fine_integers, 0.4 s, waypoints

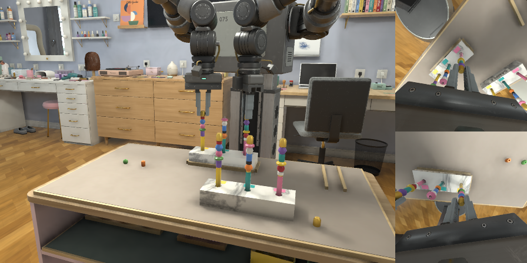R 428 2 180, -1 -1 -100, 47 -88 0, 16. L 406 140 182, 0 0 -100, 75 66 0, 14. Base. Camera 1245 423 355, -85 -46 -25, -48 88 0
42812,175,18034,30437,7590,-253,1591,40572,13997,18155,12862,28635,22,1422,0,0,0

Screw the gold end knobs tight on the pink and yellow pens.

42888,130,18032,30632,-6576,-207,1008,40611,14005,18128,24162,20054,1,997,-2,0,-1
